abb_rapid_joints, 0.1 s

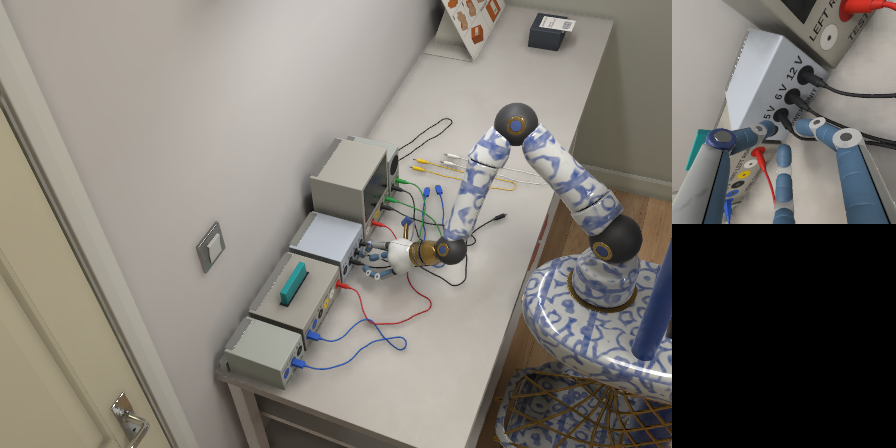R joints 21 50 46 126 30 -58 138, 621 114 890, 87 1 -50, -50 0 -87, 27, tips 0 -20 147, 21 12 147, -18 10 147. Torso joints 512. Base. Camera 68 1230 2287, 35 -61 -71, -90 -43 -8
MoveAbsJ [21.2,49.9,45.7,125.7,29.6,-58.3,137.9], vmax, fine, tool0;
g_MoveTo 27.3;
Set_thumb [0.0,-20.3,147.1];
Set_index [20.6,12.2,147.2];
Set_middle [-17.8,10.5,146.8];
Set_torso [512.2];
Set_base [0.0,0.0,0.0];

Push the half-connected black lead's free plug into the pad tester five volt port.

MoveAbsJ [21.7,43.3,46.7,123.7,42.7,-46.2,130.3], vmax, fine, tool0;
g_MoveTo 24.8;
Set_thumb [0.0,-20.2,147.0];
Set_index [18.4,10.7,147.2];
Set_middle [-18.3,9.9,147.0];
Set_base [0.1,0.0,0.0];
